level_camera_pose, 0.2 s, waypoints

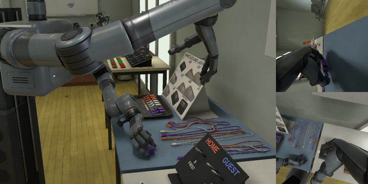R 146 172 825, -57 75 35, 79 61 0, 96, tips 17 -13 122, 29 106 123, 6 107 125, -18 107 121. L 43 531 981, 69 66 -29, 29 11 95, 39, tips 16 -9 123, 27 -84 125, 6 -44 71, -13 -40 63. Base. Camera 558, 0 30 95, 100 1 0
R536543456443575535579561500096t500500500i500500500m500500500r500500500 L511633495569566471529511595039t500500500i500500500m500500500r500500500 B500500500

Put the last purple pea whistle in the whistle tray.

L513626497568569476523511597036t500498500i500502500
